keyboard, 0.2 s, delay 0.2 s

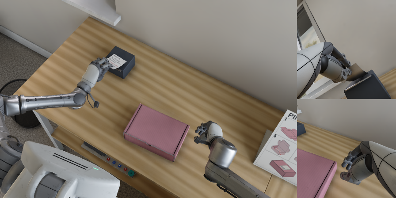R 237 1185 514, -38 91 18, 44 0 90, 13, tips 16 36 134, 25 65 136, 7 65 136, -12 66 132. L -154 1202 865, 45 47 76, -24 88 -40, 0, tips 18 -47 132, 26 -56 135, 6 -58 134, -12 -50 129. Base. Camera 1323, 2 87 50, 100 -3 0

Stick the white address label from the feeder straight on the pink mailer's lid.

L> a6 r31 s12
